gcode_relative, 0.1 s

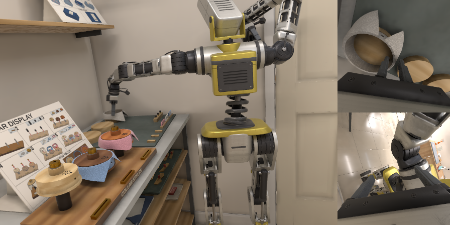R 175 -160 393, -72 -24 -64, -69 19 70, 110. L 386 687 74, -5 20 -98, -97 -25 0, 26. Base. Camera -1176 151 467, 96 11 -26, 9 -99 -11

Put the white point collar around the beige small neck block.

T2 G91 G1 X0.0 Y0.0 Z0.0 A0.0 B0.0 C0.0 S0.3
